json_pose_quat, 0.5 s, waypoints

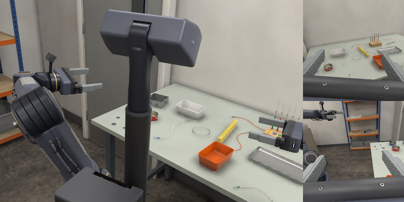R 360 -198 335, 7 100 -7, 100 -7 -3, 110. L 297 379 381, 87 -48 -7, -49 -86 -13, 110. Base. Camera -489 -258 768, 81 41 -42, 47 -88 5
{"right": {"position": [0.360, -0.198, 0.335], "rotation": [0.473, -0.542, -0.491, -0.492], "gripper": 0.110}, "left": {"position": [0.297, 0.379, 0.381], "rotation": [0.126, 0.695, -0.229, 0.670], "gripper": 0.110}, "base": [0.000, 0.000, 0.000]}

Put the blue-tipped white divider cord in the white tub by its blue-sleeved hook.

{"right": {"position": [0.362, -0.197, 0.335], "rotation": [0.473, -0.542, -0.491, -0.491]}, "left": {"position": [0.299, 0.380, 0.380], "rotation": [0.127, 0.695, -0.229, 0.670]}, "base": [0.120, 0.060, -0.002]}
